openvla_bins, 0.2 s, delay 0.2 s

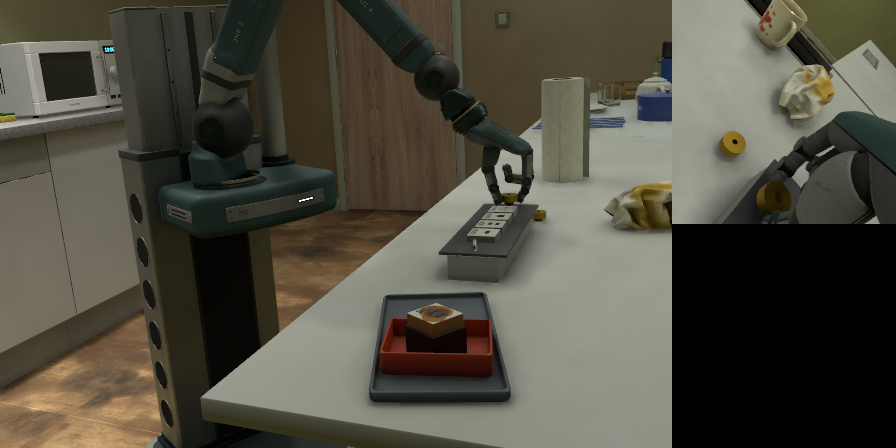R 298 -49 1169, 8 97 24, 96 -1 -28, 10, tips 9 30 125, 21 65 125, 6 45 69. Base. Camera 318, -8 -97 -24

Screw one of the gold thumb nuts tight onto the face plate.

128 128 128 128 128 128 32 127 118 129 126 138 130 128 128 128 128 128 128
